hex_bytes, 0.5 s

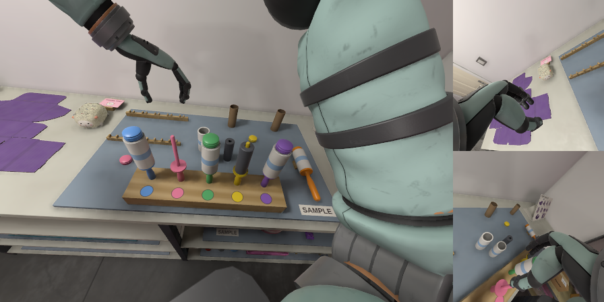R -116 177 314, 0 100 0, 96 0 28, 56, tips 12 5 105, 18 74 106, 4 74 105. L -490 207 235, -1 100 2, 47 2 -88, 27, tips 13 -19 104, 18 -59 105, 3 -59 105. Base. Head -29 37. Camera 1304, 7 73 68, 100 -10 0

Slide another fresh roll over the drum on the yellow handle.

950BB88B08127FAC784F58008008008008008008008008007FB8037FF800800800A84800800800800800800800800800800800800800800
